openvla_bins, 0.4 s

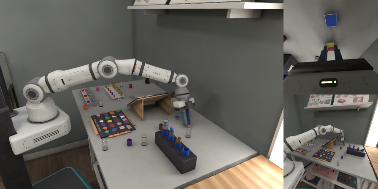R 242 146 1027, 18 98 12, 83 -22 51, 21. Base. Camera 567, 1 -92 -40

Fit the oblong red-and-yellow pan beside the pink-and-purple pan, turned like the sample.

110 109 119 126 174 148 42 128 128 128
